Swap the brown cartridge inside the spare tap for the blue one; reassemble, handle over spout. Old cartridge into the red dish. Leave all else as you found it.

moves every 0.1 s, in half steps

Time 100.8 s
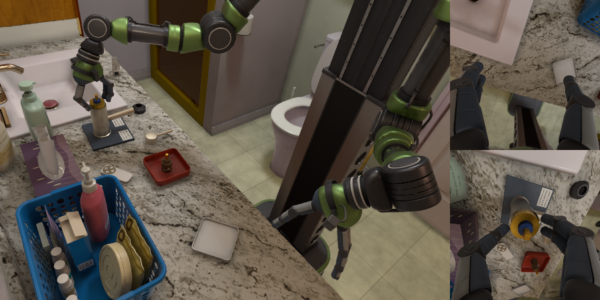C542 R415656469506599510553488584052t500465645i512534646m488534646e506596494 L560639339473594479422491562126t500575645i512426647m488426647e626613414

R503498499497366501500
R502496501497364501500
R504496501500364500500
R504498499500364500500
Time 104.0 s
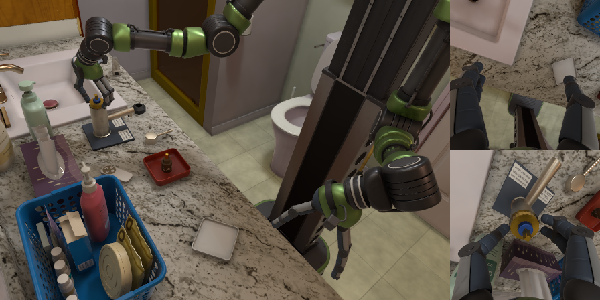C542 R415656470510599496594489468049t500467645i512533646m488532646e509598489 L560639339473594479422491562126t500575645i512426647m488426647e626613414

R502498501500494500500
R502498501t500504500i500495500m500495500
R502498501500518500500t500499500i500495500m500495500
R504498501500546500500i500495500m500495500
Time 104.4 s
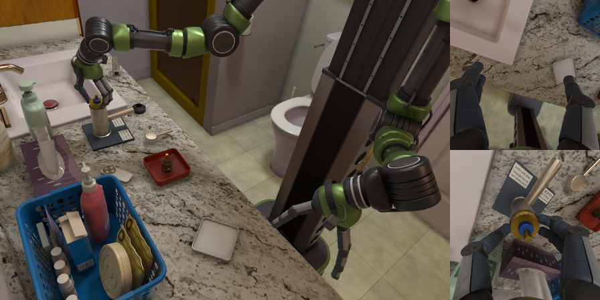C542 R415656470511599496593489465042t500469645i512528647m488528647e509598489 L560639339473594479422491562126t500575645i512426647m488426647e626613414

R504498501500582500500t500506499i500496499m500496499
R504498501500610500500t500521494i500488496m500487496
R504498501500628500500t500533487i500479492m500478492
R504498501500636500500t500536484i500476491m500475491
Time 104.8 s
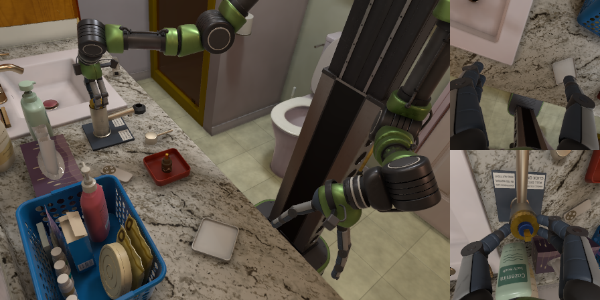C542 R415656470506599490555488417038t500471644i512526646m488526646e505594487 L559639339473594479422491562126t500575645i512426647m488426647e626613414

R506498502501638498500i500475491m500475491
R506498500501638498500t500533486m500474491
R507498498501638498500
R507496498501638498500
